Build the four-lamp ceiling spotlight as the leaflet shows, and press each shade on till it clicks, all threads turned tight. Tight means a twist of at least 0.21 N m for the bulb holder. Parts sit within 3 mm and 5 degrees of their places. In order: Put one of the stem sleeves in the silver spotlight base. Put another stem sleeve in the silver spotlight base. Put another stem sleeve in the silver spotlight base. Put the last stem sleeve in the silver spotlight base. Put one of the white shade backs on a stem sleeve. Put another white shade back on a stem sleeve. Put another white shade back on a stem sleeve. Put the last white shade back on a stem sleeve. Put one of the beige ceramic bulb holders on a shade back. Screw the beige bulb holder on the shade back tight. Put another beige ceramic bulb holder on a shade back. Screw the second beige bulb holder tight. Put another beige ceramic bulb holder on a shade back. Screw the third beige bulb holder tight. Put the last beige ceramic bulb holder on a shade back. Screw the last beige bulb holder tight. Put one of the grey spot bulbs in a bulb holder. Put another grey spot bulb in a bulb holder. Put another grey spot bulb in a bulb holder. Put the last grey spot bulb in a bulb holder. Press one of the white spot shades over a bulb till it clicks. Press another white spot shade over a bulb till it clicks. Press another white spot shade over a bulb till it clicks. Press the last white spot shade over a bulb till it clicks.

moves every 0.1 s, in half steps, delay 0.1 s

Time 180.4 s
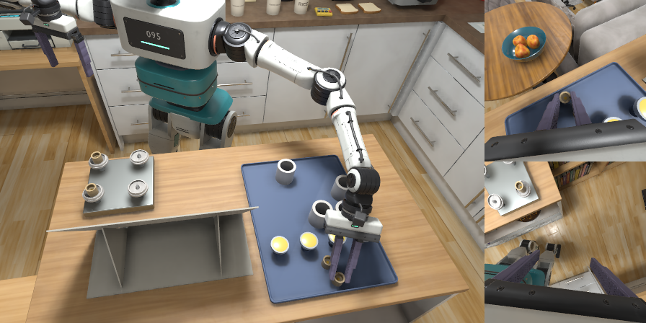C549 R368656480500600500406500535128e314615525 L573705331490583445402500517028e568635442

L496460505
L485438514
L471428525
L451440545
L432462560
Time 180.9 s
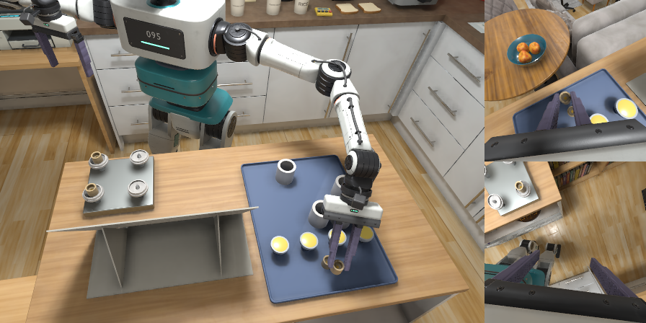C549 R368656480500600500406500535128e314615525 L567690337491583444401501517028e573630450

L423480568
L419492573
L419496573e519488548
L417496571e513492543
L417498571e510492538
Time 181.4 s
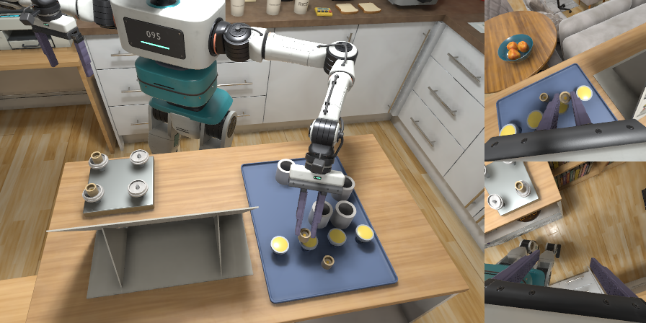C549 R368656480500600500406500535128e314615525 L546687357491582444401501517028e579625465

L417500571e508492531
L416498570
L414496566
L411496561
L406496554
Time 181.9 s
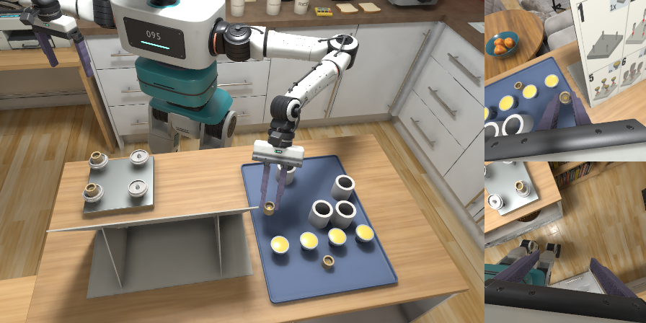C549 R368656480500600500406500535128e314615525 L523685375491582444401500517028e579624469

L403496548
L400496543
L398496536
L396496529
L395496523
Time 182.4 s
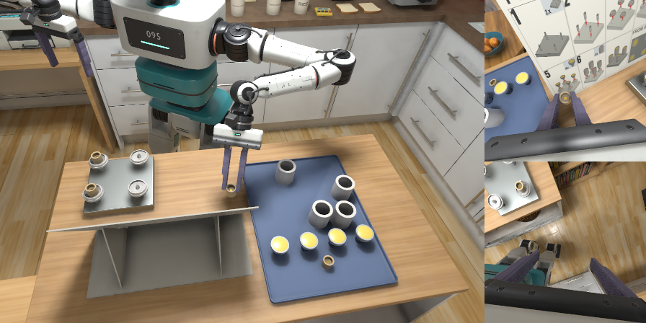C549 R368656480500600500406500535128e314615525 L496684387491583445401500517028e573629450

L393494516e429528389
L393494511e414524392
L393496505e400520398
L392496502e393514410
L392494502
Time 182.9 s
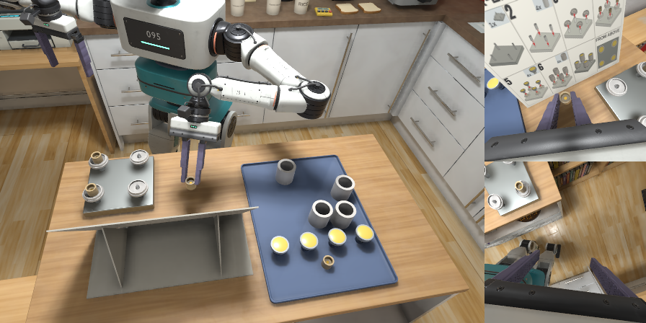C549 R368656480500600500406500535128e314616525 L467683390491583445401500517028e547636422

L391494504499502502500
L393496505
L400496503
L410498504
L432504502
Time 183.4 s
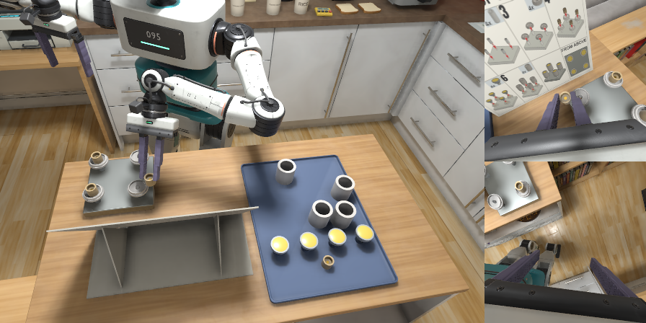C549 R368656480500600500406500535128e314616525 L439682391491583445402500517028e517638409

L456510502
L479508500
hold
hold
hold
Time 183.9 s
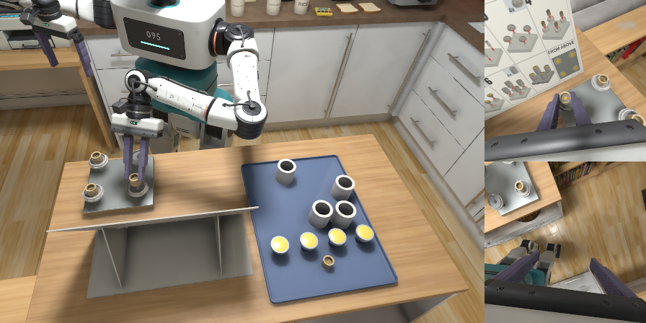C549 R368656480500600500406500535128e314616525 L433683391490582444402500518028e511639409

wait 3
L500508500
L500516500e499502502
L501516498
L501514498
L500514500
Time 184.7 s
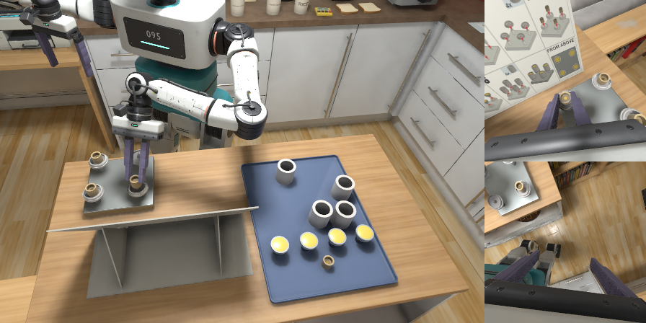C549 R368656480500600500406500535128e314615525 L433686391490582444402500518028e512640409

L500512500
L500508500
L500506500
hold
hold
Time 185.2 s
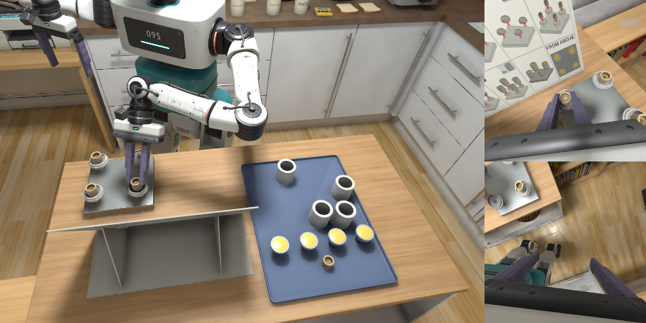C549 R368656480500600500406500535128e314615525 L433688391490582444402500518028e512641409

L500504500501498498514
hold
hold
hold
hold
hold
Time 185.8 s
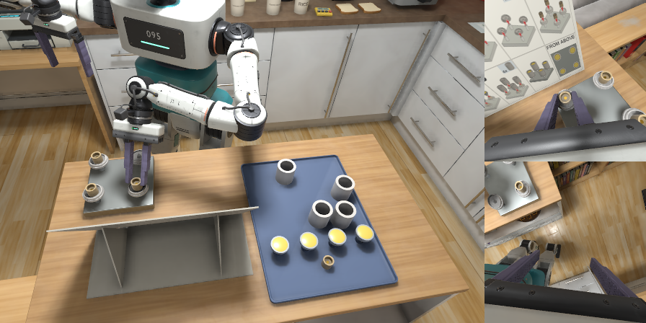C549 R368656480500600500406500535128e314615525 L433689391491583444401500517042e511641409

L500500500506500500500
L500502500518500497500
L500504500530500496500
L500504500532500496500
L500502500531500495500
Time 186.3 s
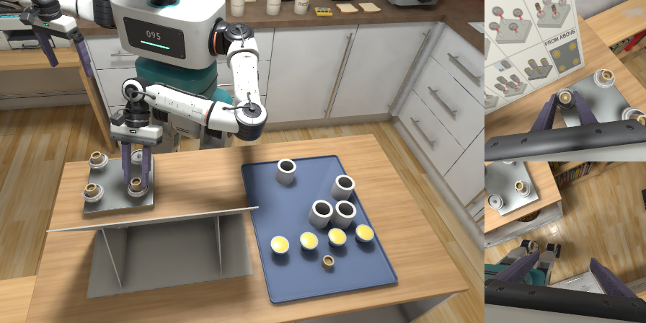C549 R368656480500600500406500535128e314615525 L433689391493590458401500517042e511640409

L499502502531502495500
L499502502531500495500
L502502501531500495500e484490497
L502500501531500495500
L500500503531500495500
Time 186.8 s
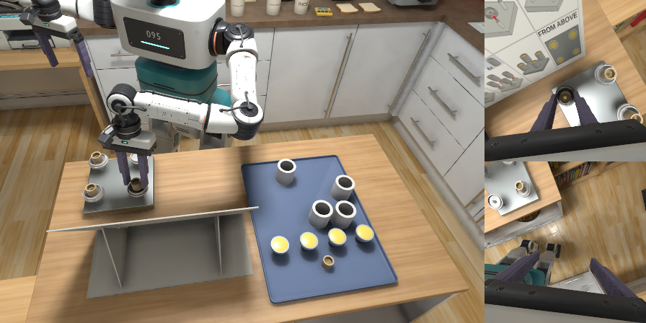C549 R368656480500600500406500535128e314616525 L433690391498599486402500517042e507639409

L499500502524478497493e483490498
L500500500511440499500e494480498
L500500500502412501500
L503500500500402500500
L501500498500402500500
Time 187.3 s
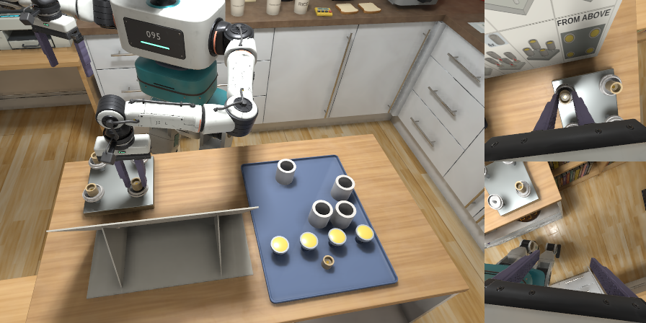C549 R368656480500600500406500535128e314616525 L433690392500600500405500470035e505637408

L500500500500404500500e500502500
L499500502500404500500
L500500500498402499500
L500502500500424500500
L500500500500464500500
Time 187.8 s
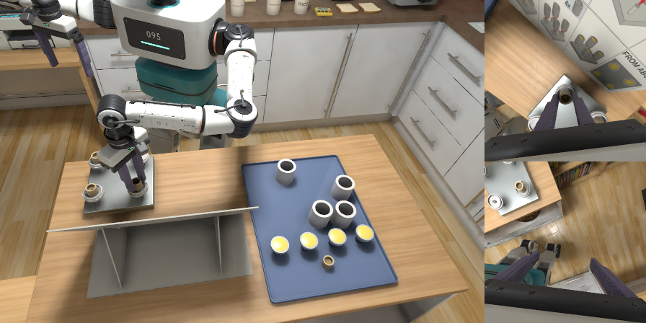C549 R368656480500600500406500535128e314616525 L433690392500600500464500407035e504639408

hold
hold
L500500500500500500485
hold
hold
hold
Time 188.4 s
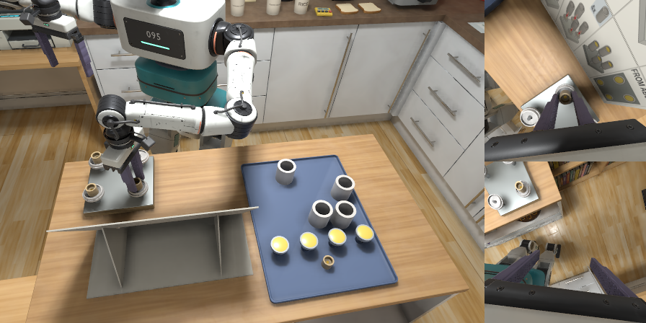C549 R368656480500600500406500535128e314616525 L433690392500600500473500404028e504639408

hold
hold
L500502500500524500500
L500504500500566500500
L500504500500596500500e506492500
L500504500500606500500
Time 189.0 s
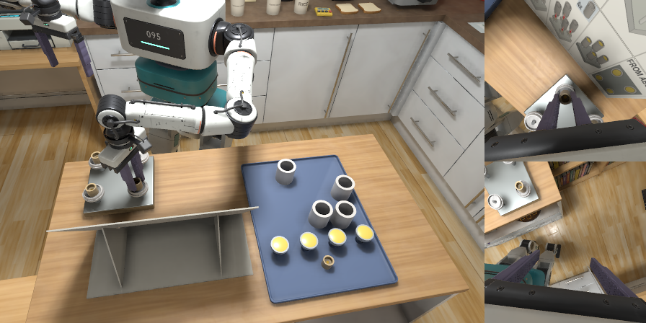C549 R368656480500600500406500535128e314616525 L433690392500600500444500417028e504638408

L500504500500608500500
L500504500500608500500
L500504500500608500500e506492500
L500504500500608500500
L500504500500608500500
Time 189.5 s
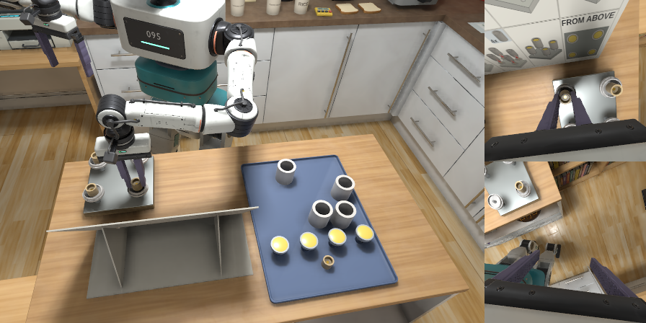C549 R368656480500600500406500535128e314616525 L433690392500600500400500503028e505636408

L500504500500608500500
L500504500500606500500
L500504500500606500500e506492500
L500504500500608500500
L500504500501608498500
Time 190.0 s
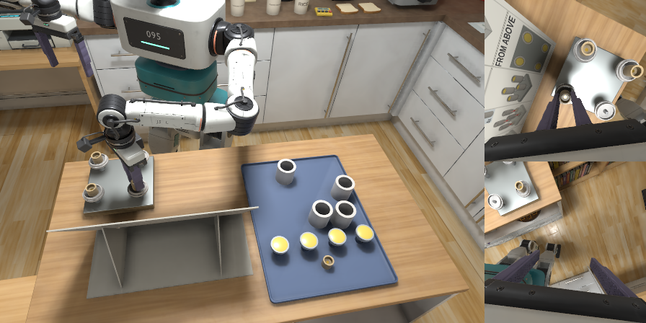C549 R368656480500600500406500535128e314616525 L433690392500600500449500586028e506634408

L500504500501608498500
L500504500500608500500
L500504500500608500500e503494500
L500504500500606500500
L500504500500606500500
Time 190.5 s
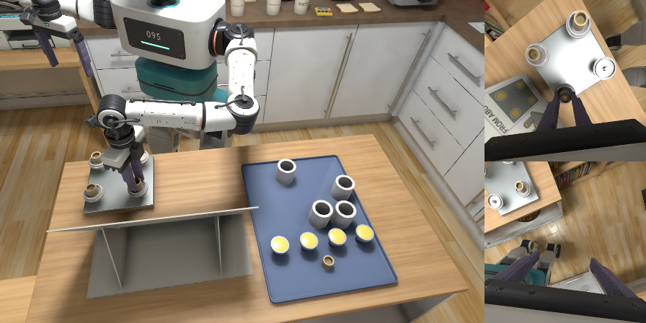C549 R368656480500600500406500535128e314615525 L433690392500600500546500589028e506633408

L500504500501608498500
L500504500501608498500e500496500
L500504500500606500500
L500504500500606500500
L500504500500608500500
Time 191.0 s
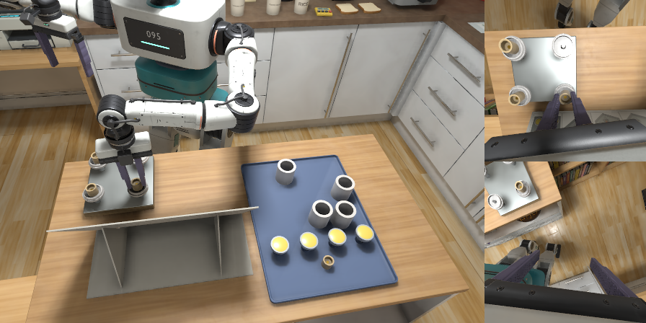C549 R368656480500600500406500535128e314616525 L433690392500600500600500509028e506633408

L500504500500608500500e503494500
L500504500500606500500
L500504500500582500510
L500504500500540500507
hold
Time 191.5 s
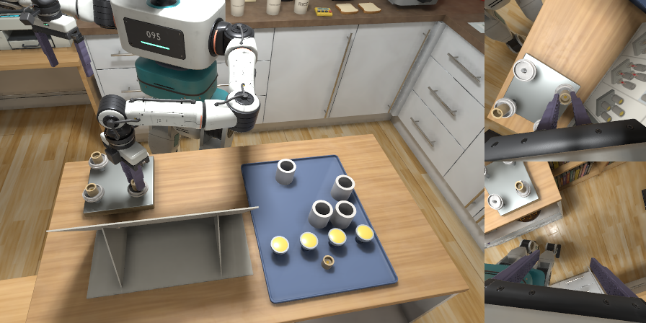C549 R368656480500600500406500535128e314616525 L433690392500600500571500430028e506632408

hold
L500500500500476500500
L500500500500434500500
L498500499500404500500e500498500
L498500499500394500500
